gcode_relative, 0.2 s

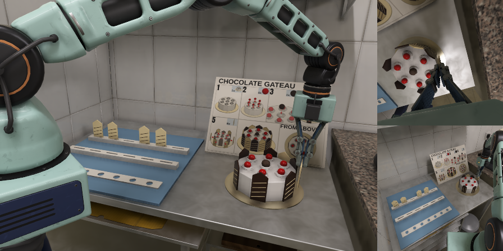R 672 -134 913, -2 2 -100, 45 -89 -3, 3. Base. Camera -16 -477 1251, 60 73 -33, 78 -63 2

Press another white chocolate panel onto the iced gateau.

G91 G1 X-0.6 Y2.6 Z-14.3 A0.0 B0.0 C0.0 S0.0
